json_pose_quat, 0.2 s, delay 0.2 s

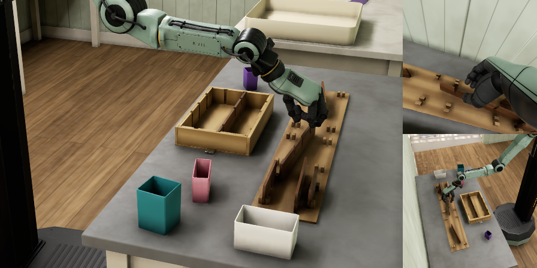R 807 -8 87, 11 32 -94, 98 -22 4, 24, tips 19 34 148, 31 78 150, 8 78 150, -14 48 80. Base. Camera 844 -1554 748, -18 89 -42, 98 21 2
{"arm": {"position": [0.807, -0.008, 0.087], "rotation": [0.094, -0.766, -0.619, -0.145], "gripper": 0.024, "thumb": [0.019, 0.034, 0.148], "index": [0.031, 0.078, 0.150], "middle": [0.008, 0.078, 0.150], "ring": [-0.014, 0.048, 0.080]}, "base": [0.000, 0.000, 0.000]}

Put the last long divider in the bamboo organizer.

{"arm": {"position": [0.801, -0.054, 0.073], "gripper": 0.016, "thumb": [0.020, 0.040, 0.147], "index": [0.031, 0.074, 0.150], "middle": [0.008, 0.073, 0.149], "ring": [-0.013, 0.048, 0.078]}}
